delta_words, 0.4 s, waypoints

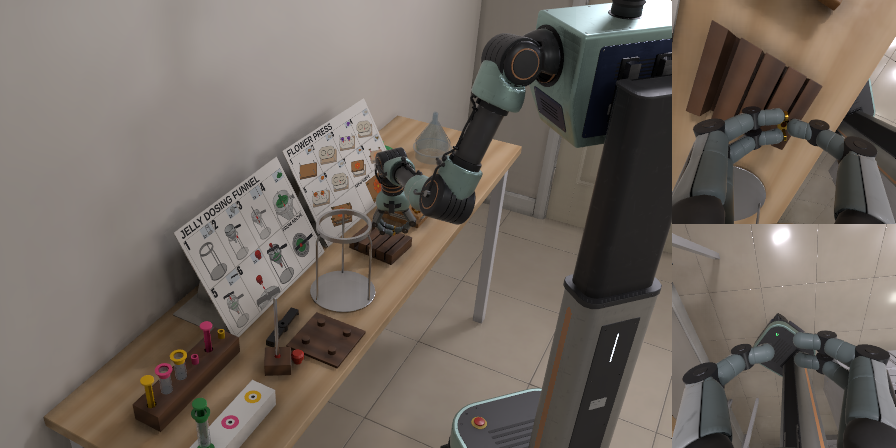R 899 1121 1830, -2 100 1, 85 2 -53, 19, tips 0 -18 129, 12 17 130, -12 18 131. L 169 1163 1690, 8 99 9, 98 -6 -17, 3, tips 0 12 130, 12 -8 131, -12 -8 131. Base. Camera 1229, 0 56 83, 100 -1 0

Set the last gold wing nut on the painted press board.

R away 1 tipaway 0t500500500i500500500m500500500 L left 4 up 17 away 114 tipnear 2 ccw 26 tipright 9 close 3t500494496i500504498m500503498
